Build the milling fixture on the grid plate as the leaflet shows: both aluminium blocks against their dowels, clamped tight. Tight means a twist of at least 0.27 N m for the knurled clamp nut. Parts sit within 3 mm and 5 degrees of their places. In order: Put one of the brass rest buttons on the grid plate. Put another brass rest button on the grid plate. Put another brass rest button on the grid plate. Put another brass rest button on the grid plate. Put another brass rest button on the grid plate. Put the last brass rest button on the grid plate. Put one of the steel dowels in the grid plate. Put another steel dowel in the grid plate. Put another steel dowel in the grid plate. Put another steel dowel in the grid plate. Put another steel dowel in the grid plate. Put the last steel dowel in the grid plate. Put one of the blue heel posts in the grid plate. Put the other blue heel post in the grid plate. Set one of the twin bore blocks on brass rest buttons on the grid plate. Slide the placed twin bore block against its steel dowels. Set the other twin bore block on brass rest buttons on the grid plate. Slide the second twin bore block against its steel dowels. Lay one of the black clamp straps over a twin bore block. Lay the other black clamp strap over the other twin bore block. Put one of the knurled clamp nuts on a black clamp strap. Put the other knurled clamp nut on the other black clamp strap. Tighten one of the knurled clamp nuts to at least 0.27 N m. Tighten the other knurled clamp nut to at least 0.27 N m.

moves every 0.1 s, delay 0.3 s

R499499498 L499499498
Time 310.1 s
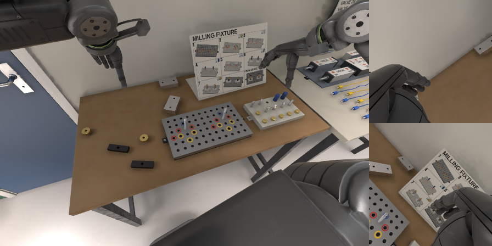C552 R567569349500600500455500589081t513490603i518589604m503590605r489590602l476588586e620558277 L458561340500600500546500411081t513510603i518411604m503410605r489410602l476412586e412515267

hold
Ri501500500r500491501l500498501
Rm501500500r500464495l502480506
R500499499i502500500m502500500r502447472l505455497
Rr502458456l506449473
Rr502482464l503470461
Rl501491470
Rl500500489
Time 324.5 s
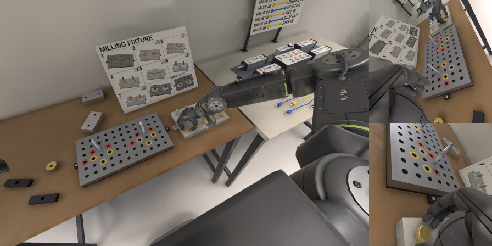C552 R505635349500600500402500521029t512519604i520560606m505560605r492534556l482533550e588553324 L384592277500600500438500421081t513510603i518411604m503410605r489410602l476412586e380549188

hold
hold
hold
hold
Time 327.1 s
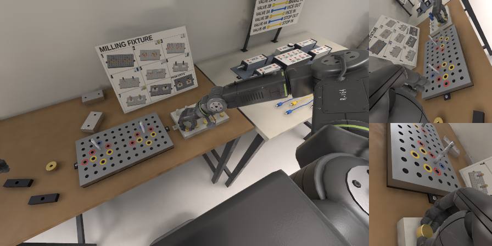C552 R505635349500600500402500521012t513527604i521552605m505552605r492534552l483533547e588553324 L384592277500600500438500421081t513510603i518411604m503410605r489410602l476412586e380549187

R443476477500491500500r500500498l500501498e458489523
R431483473500489500500e446491527
R427487471500489500500e437493526
R425488471500489500500t501515495r500501499l500501499e431495523
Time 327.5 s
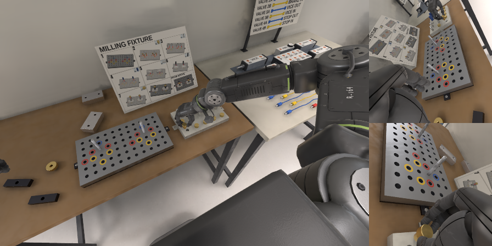C552 R500626347500600500402500519012t513527604i520553605m504552605r492534550l482533545e587550325 L383592277500600500438500421081t513510603i518411604m503410605r489410602l476412586e379549188

R426489470500489501500e429496518 Le500499501
R426489470500489501500
R426491469500489501500
R425489470500489501500r499501499l500501500
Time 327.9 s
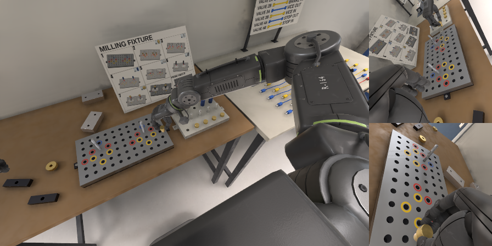C552 R477621339501600500400501507012t513527604i520553605m504552605r492534548l482534543e568547333 L384592277500600500439500421081t513510603i518411604m503410605r489410602l476412586e380549187

R425489470500489501500e427504496
R425489471500489501500e426505490
R425492471500489501500e427510485
R427497471500489501500e430517479
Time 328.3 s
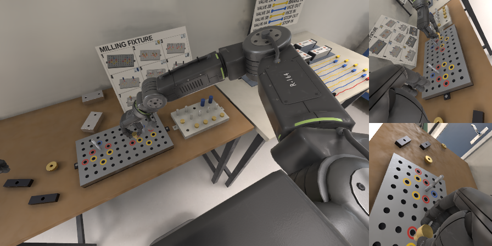C552 R453618329501600500400501494012t512527604i520552605m504552605r492535547l482535543e545547336 L384592277500600500439500421081t513510603i518411604m503410605r489410602l476412586e380549187

R437513475500490501500e438526476
R452531480501492502500
R471541488501494502500
R486541494
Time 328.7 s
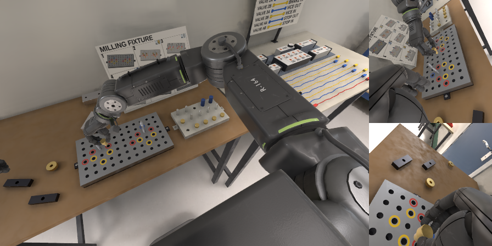C552 R429616320501600500402501482012t512527604i520552605m504552605r491535547l482536543e522549332 L384592277500600500439500421081t513510603i518411604m503410605r489410602l476412586e380549187

R496529499
hold
R502506500
hold
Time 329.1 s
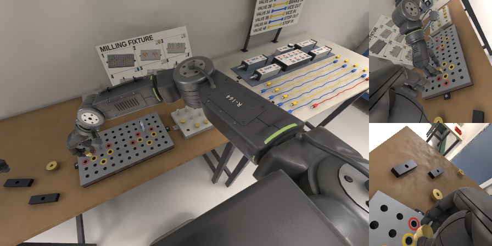C552 R416626315501600500403501474012t512527604i520552605m504552605r491535547l482536543e509560326 L384592277500600500439500421081t513510603i518411604m503410605r489410602l476412586e380549188

hold
hold
hold
hold
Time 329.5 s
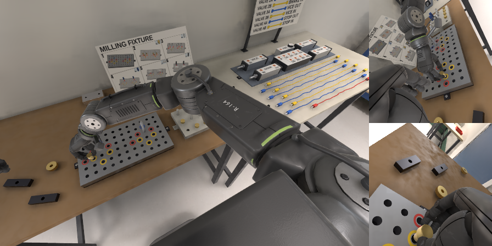C552 R415630315500600500404500474012t512527604i520552605m504552605r491535547l482536543e508563325 L384592277500600500438500421081t513510603i518411604m503410605r489410602l476412586e380549187

R502498500
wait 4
R503500499499500501500
R503500499498500502500
R503501499
R503502500499500502500
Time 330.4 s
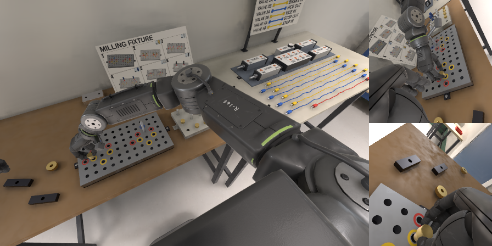C552 R416630315500600500403500474012t512527604i520552605m504552605r491535547l482536543e508563325 L384592277500600500438500421081t513510603i518411604m503410605r489410602l476412586e380549187

R502503500
R502504499
R502504499
R502505499
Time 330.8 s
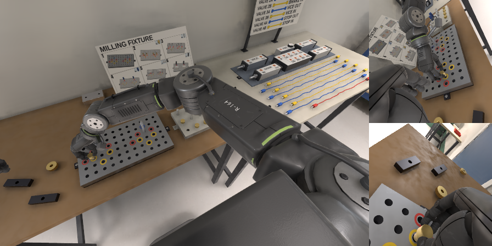C552 R416631315498600499404498474012t512527604i520552605m504552605r491535547l482536543e510564325 L384592277500600500438500421081t513510603i518411604m503410605r489410602l476412586e380549187

R502505500
R502506500
R502506500
R502506500
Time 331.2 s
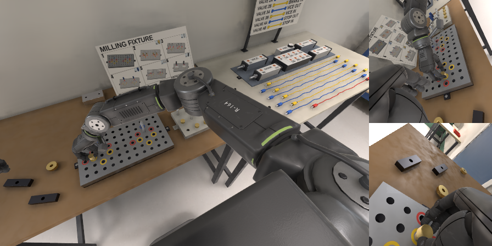C552 R416632315498600499404497474012t512527604i520552605m504552605r491535547l482536543e510565325 L384592277500600500438500421081t513510603i518411604m503410605r489410602l476412586e380549188

hold
hold
hold
Rt501512496i498492497m500494498r500501500
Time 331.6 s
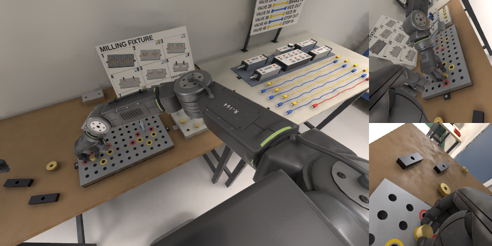C552 R416634315498600499404497474012t512527604i520552605m504552605r491535547l482536543e510567325 L384592277500600500438500421081t513510603i518411604m503410605r489410602l476412586e380549188

Rt500505499i499497499m500498499
Rt500499500i500501500m500501500r500499500
R502496499t500499500m500501500r500499500
R502483499t500498500i500501500m500501500e500487503
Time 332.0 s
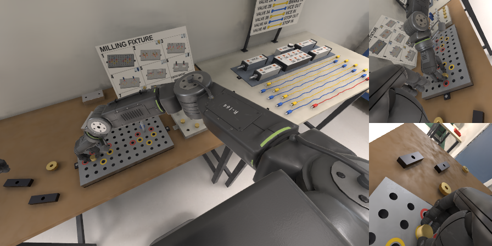C552 R416635315498600499404497474012t512527604i520553605m504552605r491536547l482536543e510567325 L384592277500600500438500421081t513510603i518411604m503410605r489410602l476412586e380549188

R503467500t500500499e502477506
R510448504t500498500i500502500m500502500e511465512
R522439510t500495500i500506500m500505500r500500501l500499501
R541448520t500494501i500505500m501505500r500499505l501498504
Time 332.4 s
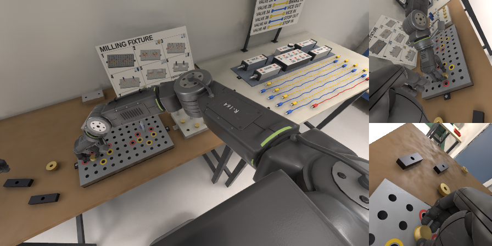C552 R416633315498600499404497474016t512525604i520555605m504554605r491535547l482536543e510566325 L384592277500600500438500421081t513510603i518411604m503410605r489410602l476412586e380549187

R559466530500500499500m501504500l500499503
R572484537l500499504e568488521
R578495540r500500502l500499503 Le500502502
R580500540t501499500r500500502l501499503
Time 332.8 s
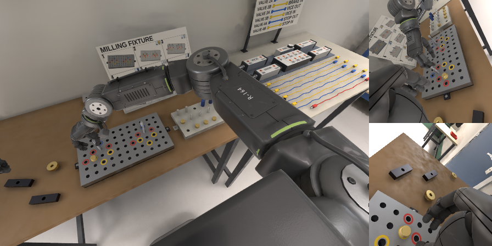C552 R424616320497600499403497474026t512521604i520560605m505559605r491534550l482534545e517555330 L384593277500600500438500421081t513510603i518411604m503410605r489410602l476412586e380549188

R580502540
R581503540500500498500r500500502
R581503541l500500501
R581503541e564506489
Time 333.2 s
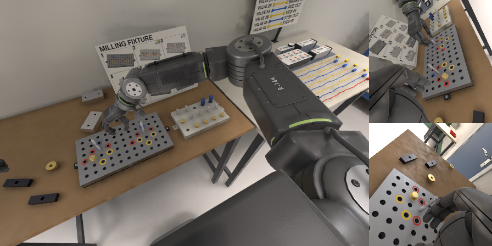C552 R447613332498600500403498474028t513519604i520560605m505560605r491534554l482533549e539551336 L384592277500600500438500421081t513510603i518411604m503410605r489410602l476412586e380549187

R580504541e558505486
R579507541500500499500e552505484
R576514539e543509484
R563532532e529515487
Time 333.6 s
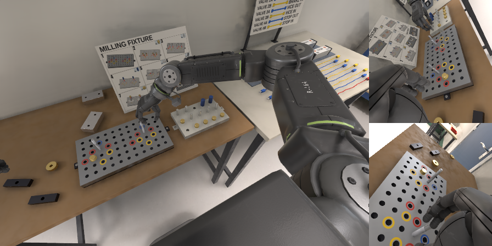C552 R472614345499600500403499474029t513519604i520560605m505560605r492534555l482533550e562554335 L384592277500600500438500421081t513510603i518411604m503410605r489410602l476412586e380549187

R546549523
R527554513
R513547505501500499500
R505530501
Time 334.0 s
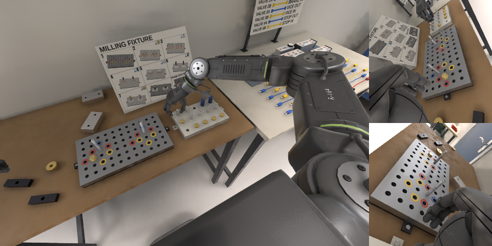C552 R495620358499600500403499474029t513519604i520560605m505560605r492534555l482533550e577556330 L384592277500600500438500421081t513510603i518411604m503410605r489410602l476412586e379549187

R502515499501500499500
hold
hold
hold
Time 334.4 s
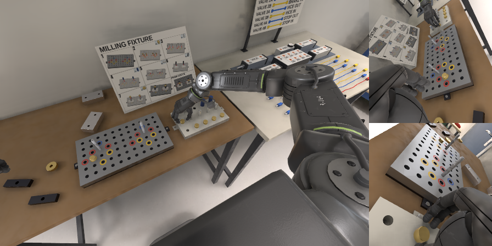C552 R499635360500600500403500474029t513519604i520560605m505560605r492534555l482533550e578563328 L384592277500600500438500421081t513510603i518411604m503410605r489410602l476412586e380549187

hold
hold
R500499499
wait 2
R499501499t500505500i500495500m500496500
R498502499t500507500i500492500m500493500
Rt500507500i500495500m500491500
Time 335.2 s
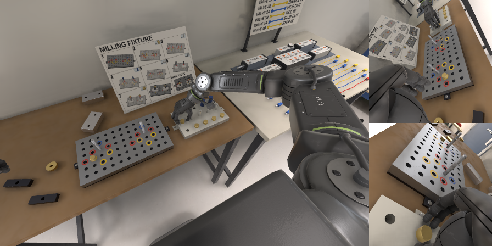C552 R499635360500600500403500474029t513519604i520560605m505560605r492534555l482533550e577564329 L384592277500600500438500421081t513510603i518411604m503410605r489410602l476412586e380549187

Ri500494500m500496500
Rt500499500i500499500m500501500
Rt500506498i499496499m500498499l500500499
Rt501513496i499494498m500495498r500500497l501500498
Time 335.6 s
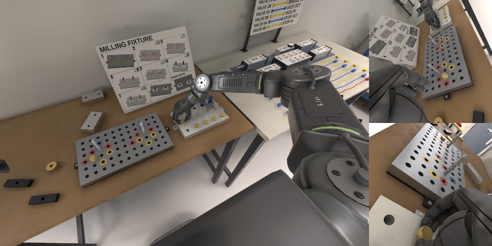C552 R499636360500600500403500474016t513524605i520553605m505553605r492534555l482533550e577564329 L384592277500600500438500421081t513510603i518411604m503410605r489410602l476412586e380549187

R501499500t501509497i499496498m500496498
R501495500t501510497i499496498l501500498
R501490499t501510497i499495498m500496498r500500498l501500498
R500478498r500500498
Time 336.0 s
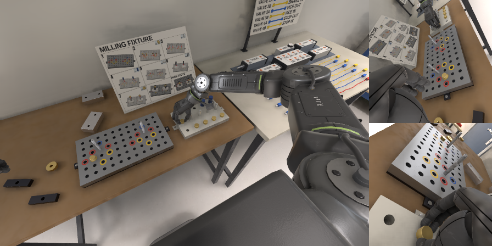C552 R499636360500600500403500474014t513526604i520552605m505552605r492534553l482533549e576564329 L384592277500600500438500421081t513510603i518411604m503410605r489410602l476412586e380549187

R496468496r500500498l500500498e504483501
R482463487500498500500r500500498l500500498
R465466476500497500500
R449477466499495500500r500501498l500501498
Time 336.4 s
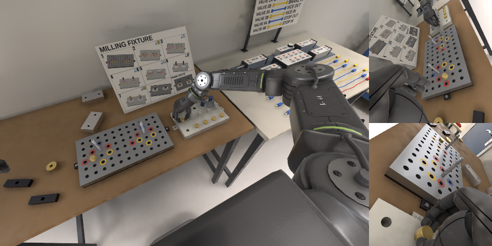C552 R499632360500600500403500474014t513526604i520552605m505552604r492534551l483533546e577563329 L384592277500600500438500421081t513510603i518411604m503410605r489410602l476412586e380549187

R439487460500495500500e462495514
R434495456500494500500e452497515
R432498454500494500500t501511497i499494498m500495498r500501499l500501499e448497513
R432499454500494501500t501513496i499493498m499494498e442499511
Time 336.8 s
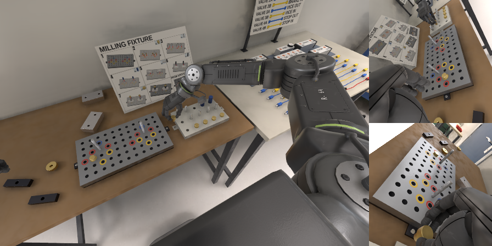C552 R487622353500600500404500471014t513526604i520552605m505552604r492534549l482533544e574558331 L384592277500600500438500421081t513510603i518411604m503410605r489410602l476412586e379549187

R433499454500494501500t501515496i499492498m499493498e438498508
R433500454500495501500t501515495m500493497r499501499l500501500
R433500454500495501500t501515495i499491497m500492497
R432499454500495501500
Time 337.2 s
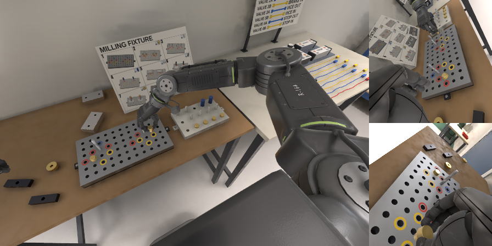C552 R466622338501600500406501465013t513526604i520552605m505552604r492535548l482535543e559557335 L384593277500600500438500421081t513510603i518411604m503410605r489410602l476412586e380549187

R433500454500494501500e431505489
R438505457500494501500e434508484
R445511462500495501500e441510481
R462519473e458516483
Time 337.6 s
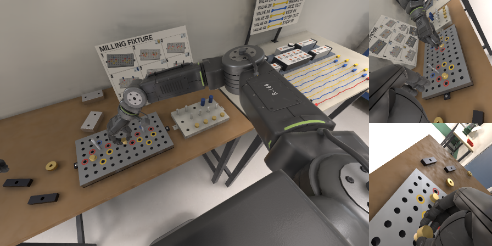C552 R444621324501600500409501459012t513527604i520551605m505552605r491536547l482535543e538557336 L384592277500600500439500421081t513510603i518411604m503410605r489410602l476412586e380549187

R479525485e474519487
R492520494
R499512498
Rt500513496i498494498m500493497
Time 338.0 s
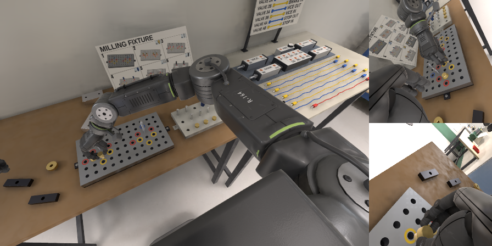C552 R427626313501600500411501454012t513527604i520551605m505552605r491536547l482535543e519559331 L384592277500600500439500421081t513510603i518411604m503410605r489410602l476412586e380549188

Rt500510497i499495499m500494498
hold
hold
R502499500
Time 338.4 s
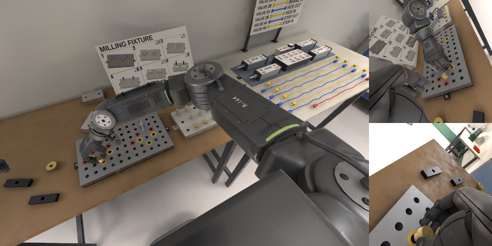C552 R425630312500600500411500454012t513527604i520551605m505552605r491536547l482535543e516563329 L384592277500600500438500421081t513510603i518411604m503410605r489410602l476412586e380549187

R503500500
R503501500
R502502500
R502503500
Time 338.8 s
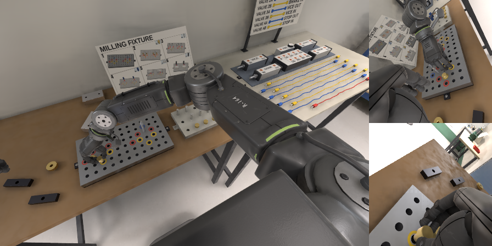C552 R426630312500600500411500455013t513526604i521551605m505552605r491536547l482535543e516563329 L384592277500600500439500421081t513510603i518411604m503410605r489410602l476412586e380549187

R501503499
R502504499
R502505499
R502505500
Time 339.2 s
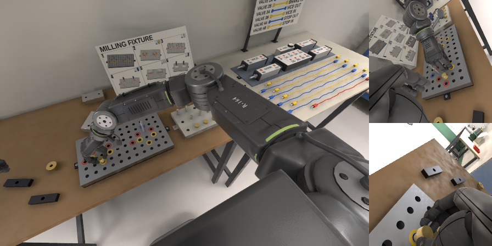C552 R426631312500600500411500455013t513526604i521551605m505552605r491536547l482535543e516564329 L384592277500600500438500421081t513510603i518411604m503410605r489410602l476412586e380549187

R502505500
R502505500
R502506499
R502505499
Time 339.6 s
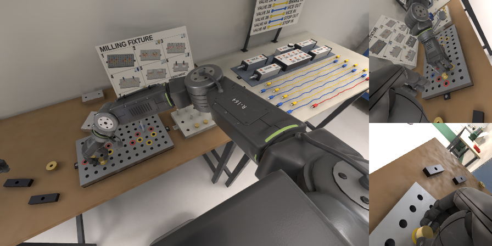C552 R426633312500600500411500455013t513526604i521551605m505552605r491536547l482535543e516565328 L384592277500600500438500421081t513510603i518411604m503410605r489410602l476412586e380549187

hold
hold
hold
R501500500t500505499i499497499m500497499
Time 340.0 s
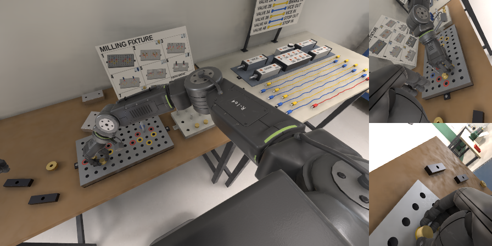C552 R426635312500600500411500455013t513526604i521551605m505552605r491536547l482535543e516566328 L384592277500600500438500421081t513510603i518411604m503410605r489410602l476412586e380549188

R501499500t500499500i500499500m500499500
Ri500501500m500501500
R502497500t500499500i500502500m500502500
R503486500t500499500i500503500m500503500
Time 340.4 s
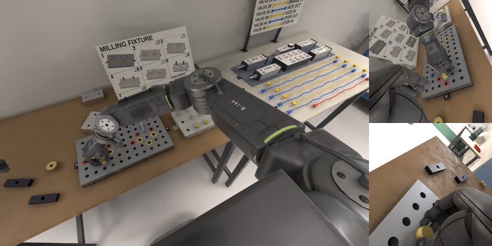C552 R426635312500600500411500455014t513525604i521551605m505552605r491536547l482535543e516566328 L384592277500600500438500421081t513510603i518411604m503410605r489410602l476412586e380549188

R506473502500501500500t500498500i500503500m500503500
R522469509500506500500t500497500i500503500m500503500e524472514
R541472518500512500500t500498500i500503500m500501500r500500501l500500501
R560483526500518500500t500496500i499505500m500503500r500500503l500498504
R570491531500520500500r500499503l500499503
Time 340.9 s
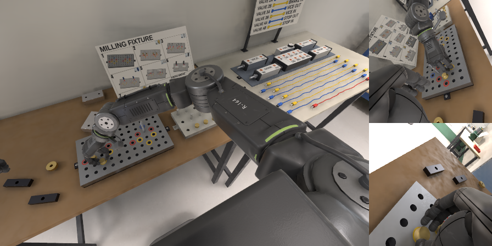C552 R427632312500600500411500455019t513524604i521554606m505556605r491536547l482535543e517564329 L384592277500600500438500421081t513510603i518411604m503410605r489410602l476412586e380549187

R574496533499521500500r501498505l501498504
R575499533499521500500r500499503l501499503e572486505
R575499533499521499500r500501503e572487500
R575500533500521499500r500500502e572490494
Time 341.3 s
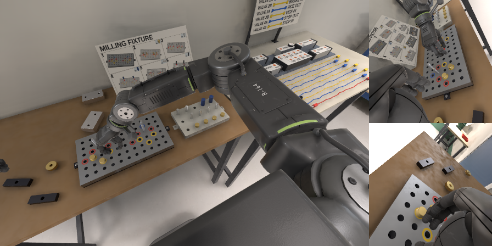C552 R442624320500600501405500470027t513520604i520559606m505559605r491536550l481534546e533554335 L384591277500600500438500421081t513510603i518411604m503410605r489410602l476412586e380549187

R576500533500521499500l500500501e572495488
R576500534500521500500l500500501e572499482
R576500534499521500500r500499501e570500477
R576500534499521499500e565501473
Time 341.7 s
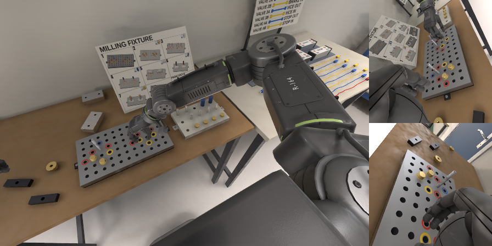C552 R462624329500600500401500490028t513519604i520560606m505560605r491535553l482533549e556550336 L384592277500600500438500421081t513510603i518411604m503410605r489410602l476412586e380549187

R576500533499521499500e561501469
R574502533500521499500e555501467
R567511530500520499500e543503471
R556521525500518499500
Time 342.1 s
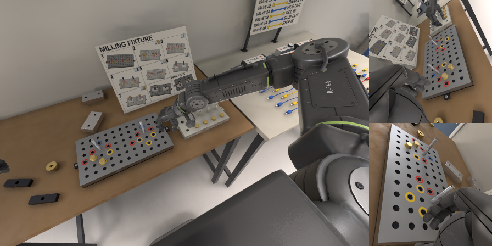C552 R488624342499600500401499516028t513519604i520560606m505560605r492534555l482533550e579550329 L384592277500600500438500421081t513510603i518411604m503410605r489410602l476412586e380549187

R537529516500512499500
R520530508
R508522502
R503512500
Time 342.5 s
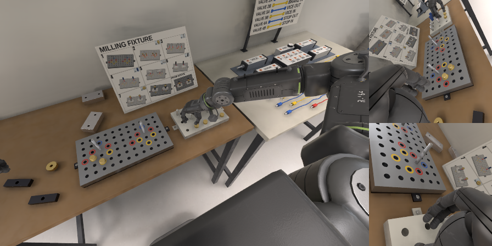C552 R510627352500600500407500537028t513519604i520560606m505560605r492534555l482533550e594551320 L384592277500600500438500421081t513510603i518411604m503410605r489410602l476412586e379549188

R501504499
hold
hold
hold
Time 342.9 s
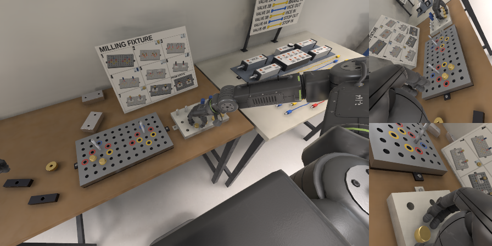C552 R515635354500600500409500542028t513519604i520560606m505560605r492534555l482533550e595553319 L384592277500600500438500421081t513510603i518411604m503410605r489410602l476412586e380549187

R500501500t500505500i500495500m500496500
R500502500t500504499i500497499m500498499
R500502499t500501500i500497500m500498500
R500501499t500503500i500495500m500495500
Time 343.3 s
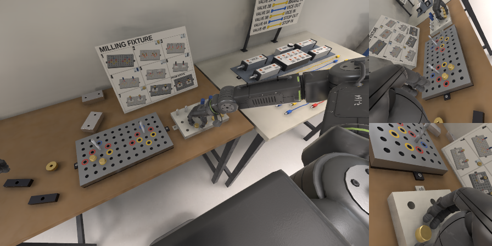C552 R515635354500600500409500542028t513519604i520560606m505560605r492534555l482533550e595554319 L384592277500600500438500421081t513510603i518411604m503410605r489410602l476412586e379549188

Ri500496500m500496500
Rt500503500i500494500m500495500
Rt500503500m500496500
Ri500498499m500499499
